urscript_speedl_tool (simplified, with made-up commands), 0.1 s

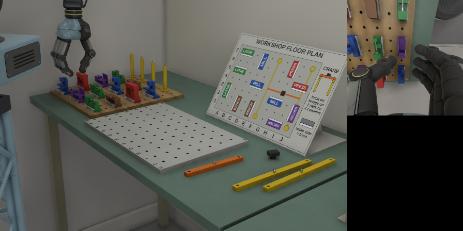R -353 416 1605, -5 100 -3, -81 -6 -58, 36, tips 0 -31 176, 30 28 178, 0 28 178, -30 28 178. Camera 539, 0 35 94, 100 0 0

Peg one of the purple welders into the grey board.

speedl(in_tool([0.002, 0.001, 0.021, 0.00, 0.00, 0.00]), a=5)
rq_move(195)
set_thumb([0.000, 0.000, 0.000])
set_index([0.000, 0.000, 0.000])
set_middle([0.000, 0.000, 0.000])
set_ring([0.000, 0.000, 0.000])
